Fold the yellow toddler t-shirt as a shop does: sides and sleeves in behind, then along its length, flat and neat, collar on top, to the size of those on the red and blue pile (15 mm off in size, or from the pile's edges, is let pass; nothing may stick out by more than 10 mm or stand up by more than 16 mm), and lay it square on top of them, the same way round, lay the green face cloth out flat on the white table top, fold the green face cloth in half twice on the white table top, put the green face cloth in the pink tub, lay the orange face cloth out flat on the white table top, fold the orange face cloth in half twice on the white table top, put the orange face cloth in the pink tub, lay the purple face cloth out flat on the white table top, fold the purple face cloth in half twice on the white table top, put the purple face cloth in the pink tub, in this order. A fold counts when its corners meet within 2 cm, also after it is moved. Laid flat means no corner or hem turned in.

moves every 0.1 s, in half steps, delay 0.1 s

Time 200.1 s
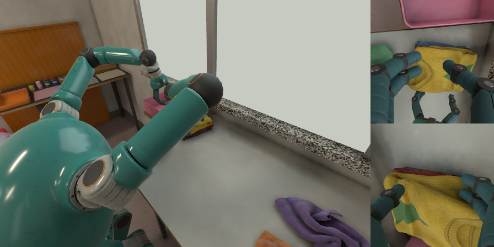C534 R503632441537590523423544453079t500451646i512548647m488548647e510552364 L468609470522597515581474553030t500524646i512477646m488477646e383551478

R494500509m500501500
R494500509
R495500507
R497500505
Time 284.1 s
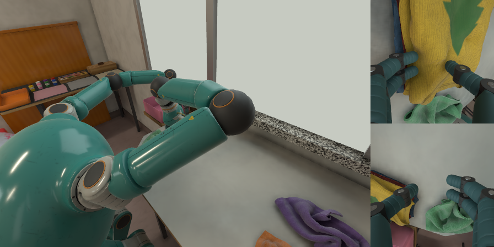C534 R488616403520597517438526426040t500471646i512528646m488528647e521551333 L489635469530582451543443430035t500526644i512473646m488473646e399584484

Li500496501m500496501
Li500495501m500494502
Lm500495501
Li500499500
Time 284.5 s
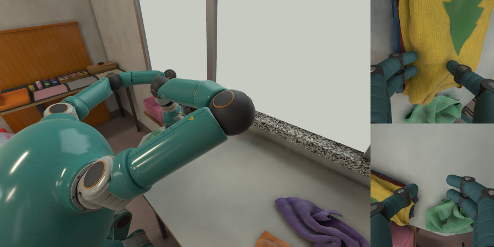C534 R488616403520597517438526426040t500471646i512528646m488528647e521551333 L489635469530582451543443430043t500530645i512471647m488470647e399584484

hold
L500504500t500499500i500502499m500502499
L500510502t500494499i500506499m500507498
L497514504t500499500i500501500m500502499
L497512504t500493498i500505499m500506499
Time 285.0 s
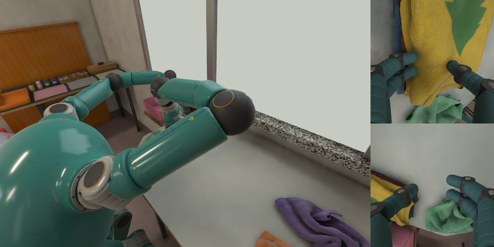C534 R488616403520597517438526426040t500471646i512528646m488528647e521551333 L489636470530582451543443430037t500528645i512474646m488472646e399584484

L500508502t500502501i500498501m500499501
L500506502i500497501
L500504500i500495502m500496502
Li500495501
L500498500m500497501
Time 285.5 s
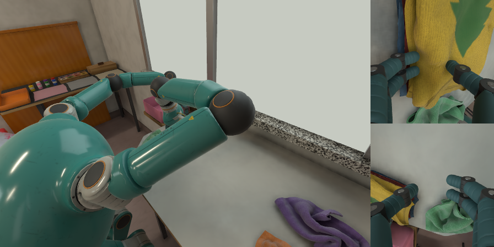C534 R488616403520597517438526426040t500471646i512528646m488528647e521551333 L489638470530582451543443430037t500528645i512474646m488474646e399585484

L500486500502500500500i500496501m500497501
L500476498504500503500i500496501m500497501
L500470498507500504500
L500468500509500506500i500501500m500500499
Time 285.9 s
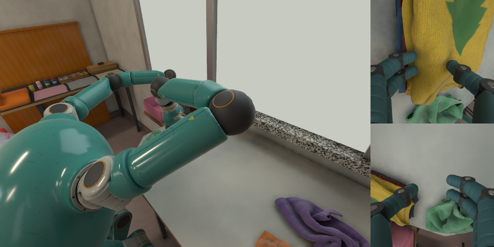C534 R488616403520597517438526426040t500471646i512528646m488528647e521551333 L489635470529583452543444429041t500529646i512470647m488471647e399584484

L500466500513500509500i500502499m500501499
L503470496515500509500
L501480494515500507500m500501500
L499488494515500509500
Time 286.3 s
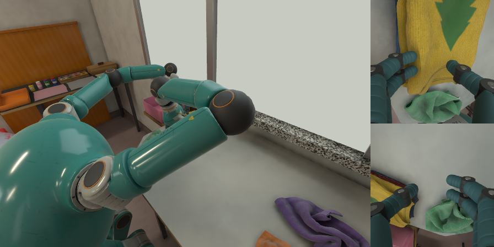C534 R488616403520597517438526426040t500471646i512528646m488528647e521551333 L489628470524588460546453425040t500529646i512471647m488471647e402578482

L500490492516500509500
L502488488518500510500
L500488488518500512500
L500488492518500512500e520468482
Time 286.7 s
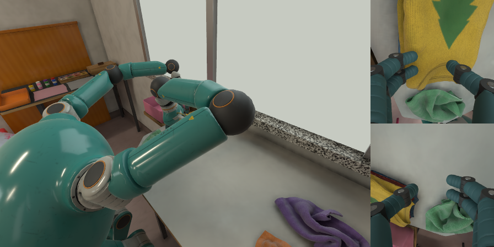C534 R488616403520597517438526426040t500471646i512528646m488528647e521551333 L489626468518594471549466420040t500529646i512472646m488472647e405573479

L502490492516500509500
L501492494511500506500
hold
hold
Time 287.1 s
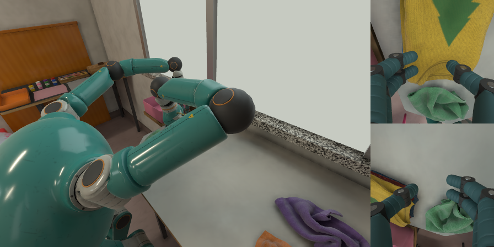C534 R488616403520597517438526426040t500471646i512528646m488528647e521550333 L489624467511598482551479417040t500529646i512472646m488472647e408567476

hold
hold
R500500500502496502500 L496496499502494500500
R498502498504490503500 L492492498502486500500
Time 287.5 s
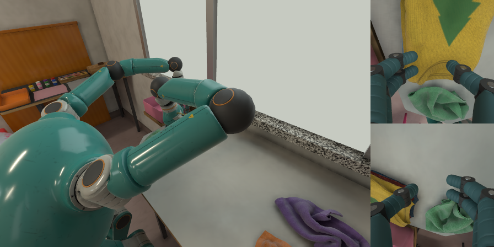C534 R488616403520597517438526426040t500471646i512528646m488528647e521550333 L489624467511598482552479417040t500529646i512472646m488472647e409567476

R497504495504486503500 L490488500502482500500
R495504495505484503500 L490488500504480501500
R495504495505484505500 L488488500504480501500
R495504495505482505500t500499500i500501500m500501500 L486486497504478499500
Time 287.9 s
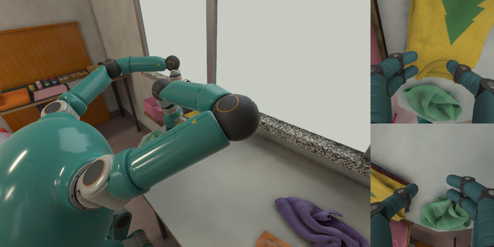C534 R487617403515596522446527420040t500471646i512528646m488528647e522552330 L487621467513598487563481424040t500529646i512472646m488472647e406565477

R495506495505480505500 L486486499504476499500
R497506495507480505500 L484486499504474501500
R497506493507480505500 L482486496504472501500
R495508493507478505500i500501500 L482484496504472501500
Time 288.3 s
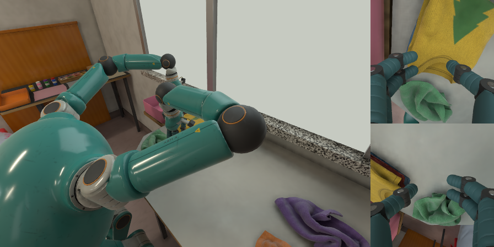C534 R486618402508596528457528414041t500470646i512528646m488529647e524555324 L484618466515599492576483437040t500529646i512472646m488472647e401561478

R495508495507478505500 L480484496504472501500
R495508495507476505500 L478486496504470501500
R495510495507476505500 L478486496506468501500
R497510495507476507500t500499500m500501500 L477488493506468501500
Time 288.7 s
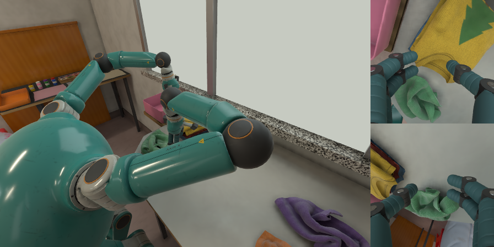C534 R485620400498594533472531409042t500470646i512529646m488529647e525558318 L479615466516599499588485455040t500529646i512472646m488472647e397557478

R497510493507474507500 L477488493506468501500e483476495
R497510495509474506500 L475490493504468501500e483474493
R497510495509474506500 L475490493504468501500e485480495
R497510495509476506500i500501500 L475492493504466501500
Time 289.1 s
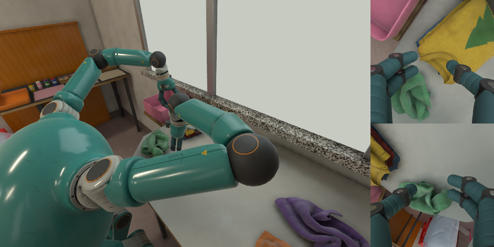C534 R484622399487592537488535407043t500469646i512529646m488529647e526562312 L474612464515599507596487477040t500529646i512472646m488472647e393552477

R496512497511478506500 L475494493502466498500
R496512497515478505500 L473494493501468496500
R496512497518480504500 L473494491497468495500
R496514497518482502500 L471494490495468497500
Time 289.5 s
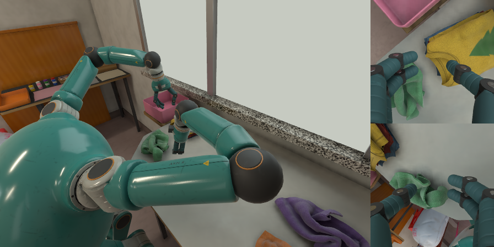C534 R483625399476587542502544410043t500469646i512530646m488530647e526566306 L468611463514598512599485502040t500529646i512472646m488472647e389550477

R494514501518482502500 L471496490495470497500
R493514503520482504500 L471496490497470495500e478506508
R493514503520484504500 L469496490497470495500e476508509
R493514503518484502500 L469496490496472497500
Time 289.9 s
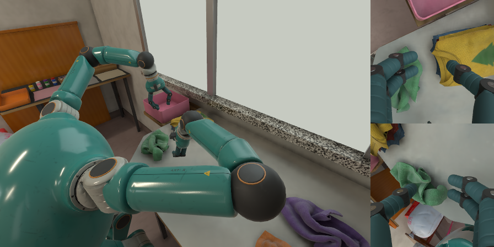C534 R481628399467580550513556418043t500469646i512530646m488530647e525569300 L462610460515598512595482525040t500529646i512472646m488472647e384549478

R493514505516484501500 L472496488496472497500
R493514505516486503500 L474498489497474495500e476504506
R493514505516486503500 L473498491497476495500e480512508
R493514505514486503500 L473500491496478497500e482510507
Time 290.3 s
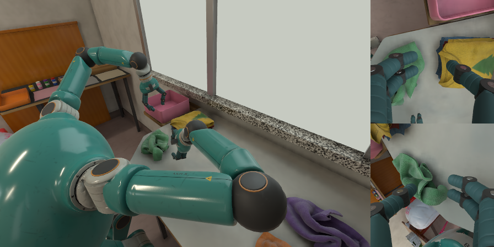C534 R479631400460573556520566428043t500469646i512530646m488530647e525572298 L456609458516598513587480544040t500529646i512472646m488472647e379550479

R495512505512488502500 L476500489496478497500
R495510505512490500500 L480500490496480497500
R495510505512490500500 L481498492498482498500
R497508504510492502500 L483500493498486500500
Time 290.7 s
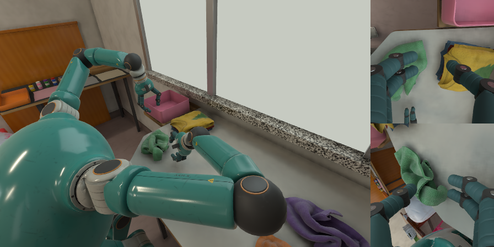C534 R478633401454567558526573437043t500469646i512530646m488530647e525575297 L451609456516598513579479558040t500529646i512472646m488472647e375551480

R500506502506496501500 L489500496498492500500
hold
hold
hold
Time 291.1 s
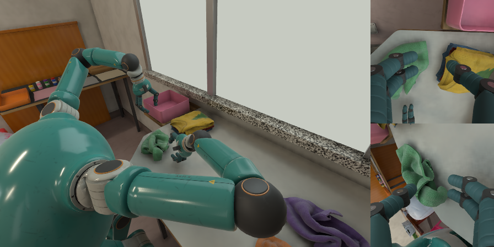C534 R477634402451564560527576440043t500469646i512530646m488530647e526576297 L449609455516598513575479563040t500529646i512472646m488472647e373551480

R500498502495504503500e501492506
R500496502491508504500i500499500
R499494504491512506500
R497494504488514508500t500501500
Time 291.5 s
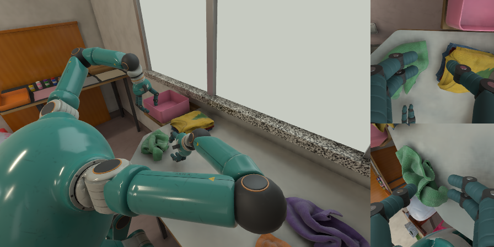C534 R477633402453566559523574436043t500469646i512530646m488530647e526575298 L449609455516598513575479562040t500529646i512472646m488472647e373550480

R497494504488514510500i500499500m500499500
R499494504488516510500
R499496506486518509500t500504499i500497500m500497500
R497496505484518509500t500502500i500498500m500498500
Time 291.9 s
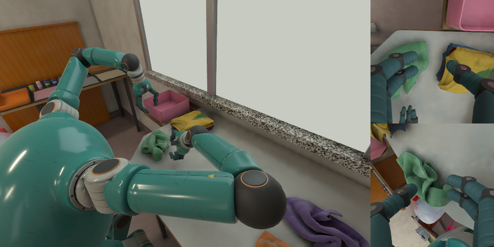C534 R477632403455568558510568428042t500470646i512529646m488529647e526574299 L449609455516598513575479562040t500529646i512472646m488472647e373550480

R497496505484518511500t500505499i500497499m500497499
R497496505484520511500t500499500i500500501m500499500
R497496505484522511500t500499500i500499500
R496496507483522513500t500499500i500501500m500501500
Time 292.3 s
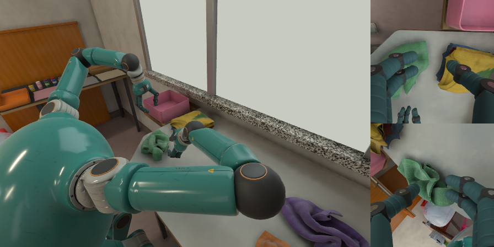C534 R476631404458572556493559419037t500473645i512527647m488527646e526572302 L449609455516598513575479562040t500529646i512472646m488472647e373550480

R496496507481522513500t500504500i500498500m500498500
R496498507481522513500t500502500e502486521
R495498507481522513500t500505499i500495499m500495499e502486521
R493498507481524513500t500500501i500498500m500498500e502490523
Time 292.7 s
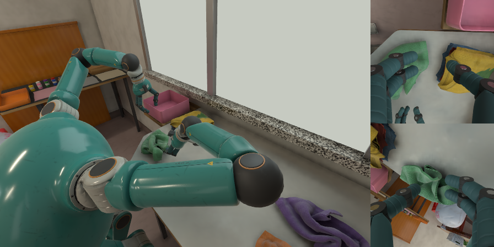C534 R476631406460575553474546415034t500475645i512525647m488525646e527570307 L449609455516598513575479562040t500529646i512472646m488472647e373551480

R493498507481524513500t500503500i500497500m500498500e501490525
R494498509481522513500t500500501i500500501m500500501e501488527
R494500509481522513500
R494500509481522513500
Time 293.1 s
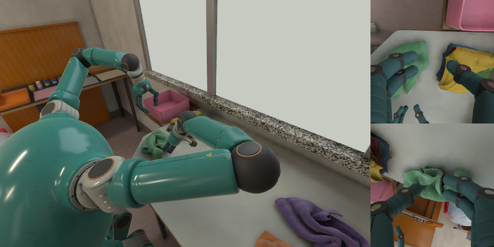C534 R474631407462579548456530416030t500477645i512523647m488523646e527568312 L449609455516598513575479562040t500529646i512472646m488472647e373551480

R493502507481524513500i500499500m500499500
R493504507484524511500t500501500
R493512507486524509500i500498500m500498500
R493516507486522507500m500499500
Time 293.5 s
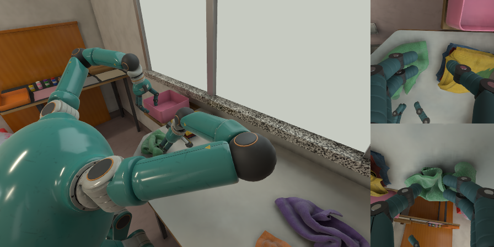C534 R473631409464582544439515422029t500477646i512523647m488523647e528566317 L449609455516598513575479562040t500529646i512472646m488472647e373551480

R491518506486522507500t500501500m500498500
R490520508486520507500m500499500
R490520508491514506500
R493518507495508503500
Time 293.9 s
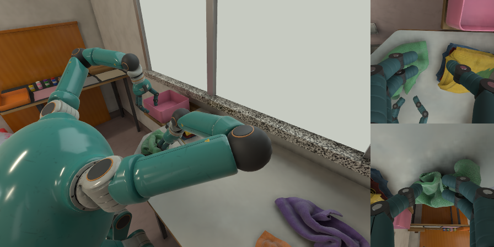C534 R471636410466584541427504432027t500478646i512522647m488521647e528566323 L449609455516598513575479562040t500529646i512472646m488472647e373551480

R493516507498504502500
R493516507
R493516507
R495514505
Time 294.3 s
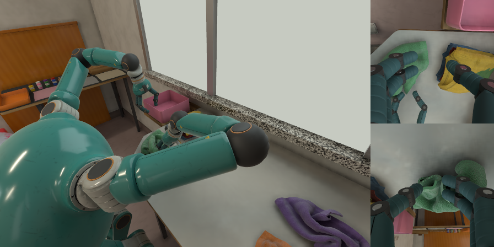C534 R469639412466585541425502434027t500478646i512522647m488521647e528567327 L449609455516598513575479562040t500529646i512472646m488472647e373551480

R497508504
hold
hold
R500502502
R499506504t500501500i500499500
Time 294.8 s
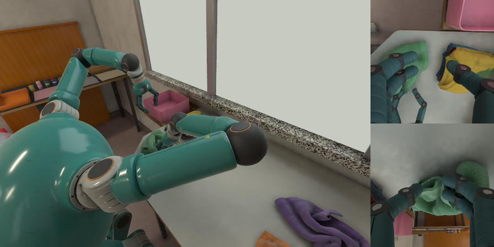C534 R469641412466585541425502434027t500478646i512522647m488521647e528568329 L449609455516598513575479562040t500529646i512472646m488472647e373551480

R497506504t500505499i500496499m500497499
R496502499t500504500i500496500m500496500
R495500497t500503499i500498499m500498499
R497500495t500506498i500495499m500495499
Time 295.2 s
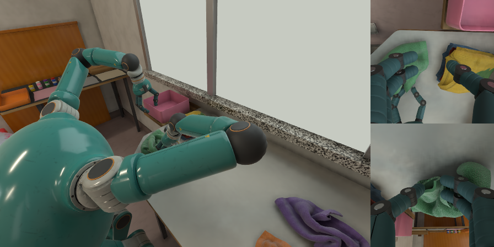C534 R468642413466585541425502434020t500481645i512518647m488519646e528569330 L449609455516598513575479562040t500529646i512472646m488472647e373551480

R497500495t500504500i500495500m500496500e495492503
R495500497
R495500497t500502501i500497501m500497501
R497500495t500503500i500496500m500496500
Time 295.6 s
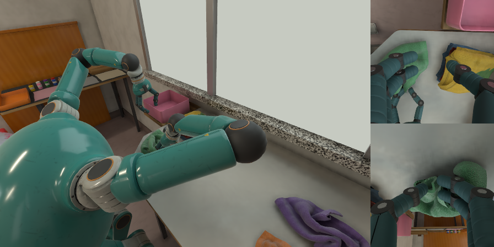C534 R467642412466585541425502434012t500485645i512514646m488515646e528567330 L449609455516598513575479562040t500529646i512472646m488472647e373551480

R496500497t500504500i500495500m500496500
R496500497t500504500i500495500m500495500
Rt500504500i500495500m500496500
Rt500504500i500495500m500496500
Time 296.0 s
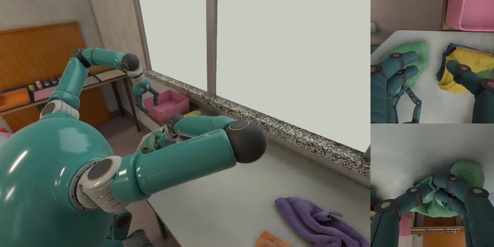C534 R466642411466585541425502434003t500490645i512509647m488510646e528567330 L449609455516598513575479562040t500529646i512472646m488472647e373551480

Rt500504500i500495500m500495500
Rt500504500i500494499
Rt500505500i500493499m500495500
Rt500502500m500494500
Rt500501499m500493499
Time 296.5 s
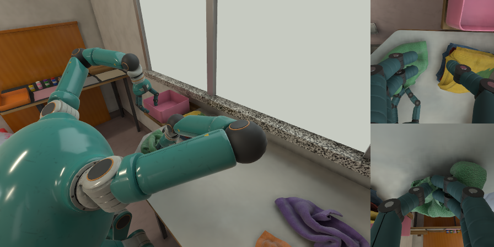C534 R466642411466585541425502434000t500491646i512506648m488507647e528567330 L449609455516598513575479562040t500529646i512472646m488472647e373551480

Rt500507497i500494497m500495498
Rt500513495i500490496m500492496
R500498500498500498500t500518492i500487493m500490494
R498484500495500493500m500489494
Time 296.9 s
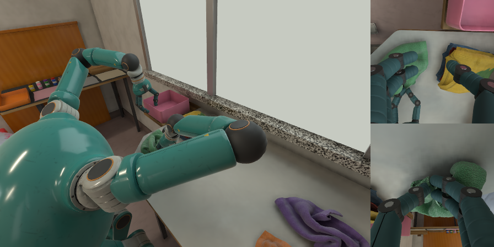C534 R466642411466585541425502434000t500491647i512505648m488505648e528567330 L449609455516598513575479562040t500529646i512472646m488472647e373551480

R496468497492502488500
R497458495489502484500i500487494 L502500500
R497452495487502481500
R499446496486502479500 L502498498500500498500
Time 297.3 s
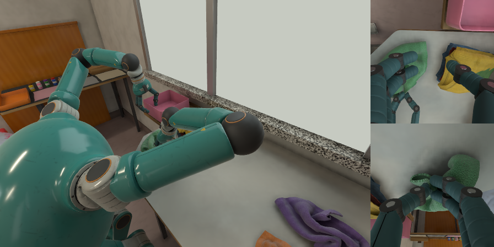C534 R466636410474589537425505434000t500493646i512505648m488504647e526562332 L449609455516598513575479562040t500529646i512472646m488472647e373551480

R501442494486502479500
R504438493492504478500e471444513 Le503510505
R506438491496504477500e476456506 L500500500502500498500
R510436490499504475500e485476503
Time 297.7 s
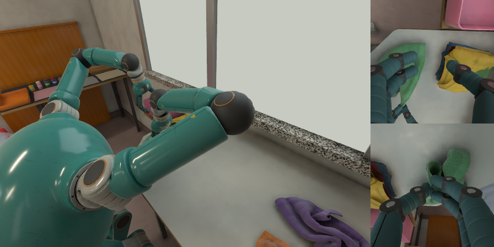C534 R467623409490595530424512436000t500493646i512505648m488504647e521551336 L449608455517598514575478562040t500529646i512472646m488472647e373552480

R515434487499506475500e491488504 L502500500
R517430485499506473500e493488505 L502498500
R522430484499506473500e493490507 L502498498
R524432484499506473500e494494509 L500498498500500498500
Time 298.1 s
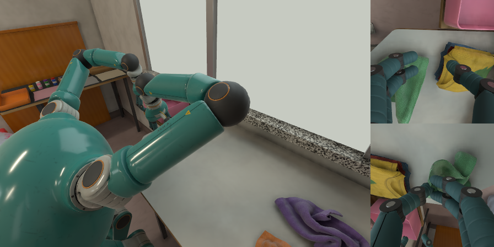C534 R470608406509595529426526439000t500493646i512505648m488504647e518547336 L450608455517597514575477562040t500529646i512472646m488472647e373552480

R524434484499504475500e494494511 L502498500
R525434485498504479500e492486498
R527434485501504484500 L502500500502500500500
R527436485503504486500 L500500498502500498500
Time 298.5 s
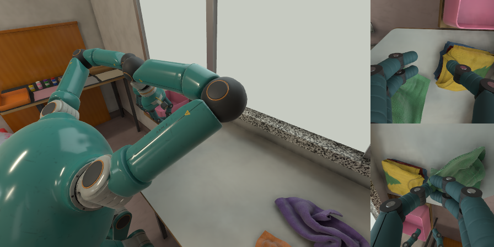C534 R476593403527592528429539441000t500493646i512505648m488504646e517545337 L450608455518597515575477562040t500529646i512472646m488472647e373552480

R529438485503504486500 L502498498
R531442486503504486500
R533444486503504486500
R533448486502502488500
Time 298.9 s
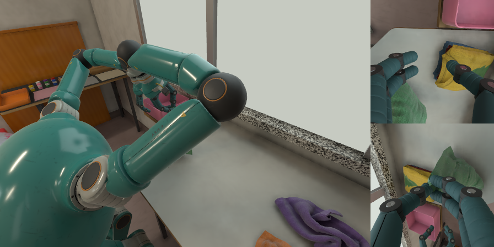C534 R483580400537588529432547444000t500493646i512505648m488504646e515541332 L450608455519597516575475562040t500529646i512472646m488472647e374552480

R531452488500502488500 L500498498500500498500
R529456489502504490500
R527460489502504490500e494488480 L502500500
R524464491502502490500 L502500500
